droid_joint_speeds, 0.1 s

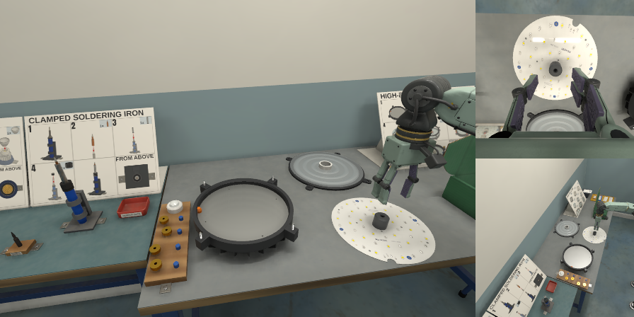R joints 57 103 -80 85 -77 101 -150, 765 -129 119, -1 1 -100, 0 100 1, 60. Torso joints 589. Base. Camera 333 318 493, 88 -11 -47, -14 -99 -4

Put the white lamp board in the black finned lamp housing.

[0.02, -0.13, -0.11, 0.04, -0.12, -0.13, -0.02, 0.50, 0.000, 0.000, 0.000, 0.00]
